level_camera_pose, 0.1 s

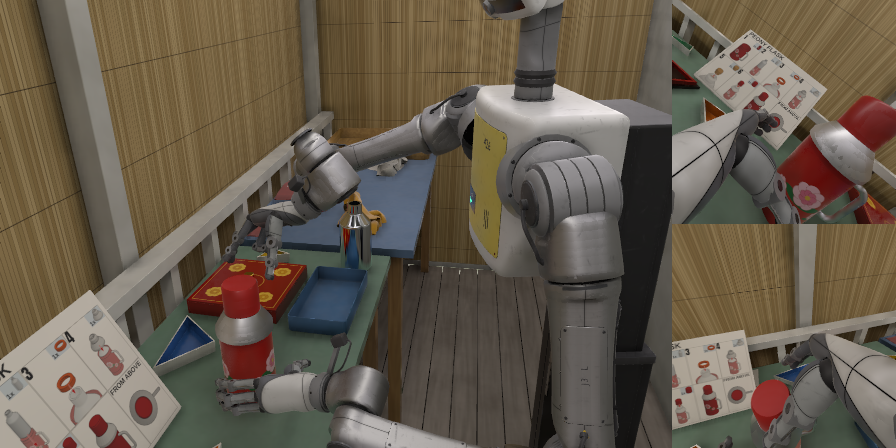R -188 472 930, -42 78 -46, -74 0 68, 99, tips 9 -8 134, 25 105 137, 7 110 135, -11 43 72. L -166 657 841, -42 31 85, 90 0 44, 104, tips 6 33 119, 25 -134 119, 7 -134 120, -11 -135 116. Base. Camera 773, -2 39 92, 100 4 0
R453618482458578454426500568099t500500500i500500500m500500500r500500500 L458664460458531585590500544104t500500500i500500500m500500500r500500500 B500500500

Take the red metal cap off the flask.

R453619482458578454426500568098t500502500i500505498m500498500 L458664461t500499502i500501500m500502502r500502502
